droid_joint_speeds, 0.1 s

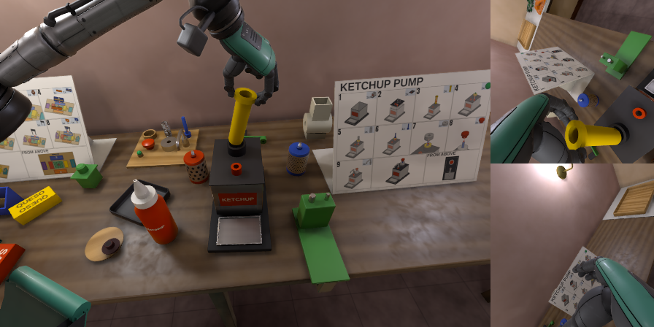R joints 81 72 -12 115 91 -90 109, 421 -265 584, 45 82 -37, 79 -55 -26, 96, tips 15 -12 123, 21 106 124, 4 106 125, -13 107 122, -28 104 102. L joints 97 57 -70 106 88 -80 -29, 515 197 297, 26 33 -90, -33 91 24, 40, tips 15 -18 124, 24 -73 125, 6 -73 125, -10 -43 56, -22 -42 51. Torso joints 261. Base. Head 22 39. Camera 125 32 518, 65 29 -70, 37 -93 -4

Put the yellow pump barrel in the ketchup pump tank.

[0.00, 0.00, 0.00, 0.00, 0.00, 0.00, 0.00, 0.00, 0.000, 0.000, 0.000, 0.000, 0.000, 0.000, 0.000, 0.000, 0.000, 0.000, 0.000, 0.000, 0.000, 0.000, 0.000, -0.04, 0.02, -0.01, 0.04, -0.03, 0.05, 0.02, 0.74, 0.000, 0.000, 0.000, 0.000, 0.000, 0.000, 0.000, 0.000, 0.000, 0.000, 0.000, 0.000, 0.000, 0.000, 0.000, 0.000, 0.000, 0.000, 0.00, 0.00, 0.00]
